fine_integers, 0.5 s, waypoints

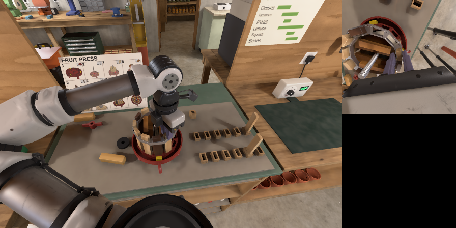R 541 -38 1074, 0 0 -100, -86 -50 0, 20. Base. Camera 250 -11 1468, 69 -10 -72, -14 -99 0
54127,-3779,107424,27240,-15636,15,1985,0,0,0

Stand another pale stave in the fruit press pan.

53880,-7234,111015,27576,-15026,46,2785,9,-1,0
